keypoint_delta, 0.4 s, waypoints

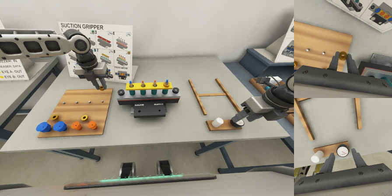R 390 365 178, 0 100 0, 100 0 5, 53. L -226 348 342, 0 100 1, 100 0 5, 24. Base. Head -3 52. Camera 423, 0 79 61, 100 0 0

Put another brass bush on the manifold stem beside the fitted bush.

R500499500 L606402484492500498506500499 B500500500 E500500
